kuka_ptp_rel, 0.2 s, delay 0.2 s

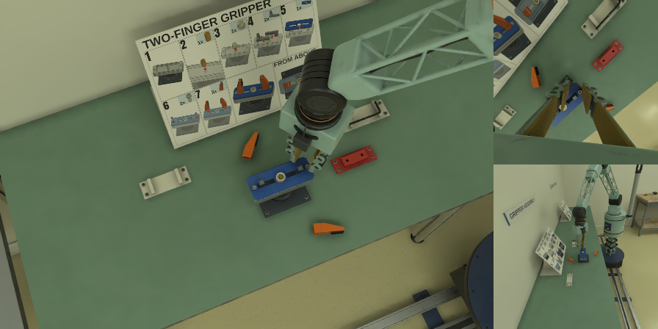R joints -19 45 94 -1 41 -70, 822 270 104, 1 0 -100, -100 0 -1, 34. Torso joints 164. Base. Camera 680 740 1244, 20 -31 -93, -85 -52 -1

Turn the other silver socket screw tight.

PTP_REL {A1 0.24, A2 -0.45, A3 1.18, A4 -0.02, A5 -0.72, A6 -0.21}
GRIP(32.3)
